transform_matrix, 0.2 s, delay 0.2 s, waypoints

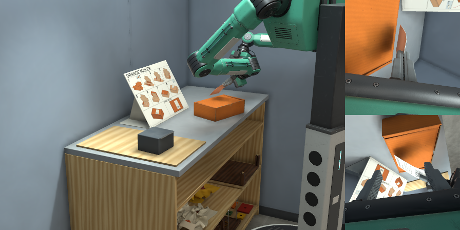R 593 -153 206, -3 56 -83, -100 -5 0, 79. L 534 -31 169, 82 6 -57, 57 2 82, 0. Base. Camera -1118 1672 730, 74 -60 -30, -63 -78 0
right matrix: 0.043 -0.999 -0.028 0.593 -0.827 -0.052 0.560 -0.153 -0.561 -0.001 -0.828 0.206; gripper: 0.079
left matrix: -0.060 0.572 0.818 0.534 0.998 0.024 0.056 -0.031 0.013 0.820 -0.572 0.169; gripper: 0.000
base: 0.000 0.000 0.000

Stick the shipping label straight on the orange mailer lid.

right matrix: 0.056 -0.998 -0.027 0.598 -0.894 -0.062 0.444 -0.067 -0.445 -0.001 -0.895 0.146; gripper: 0.014
left matrix: -0.061 0.577 0.814 0.520 0.998 0.030 0.054 -0.032 0.006 0.816 -0.578 0.129
base: 0.000 0.000 -0.001
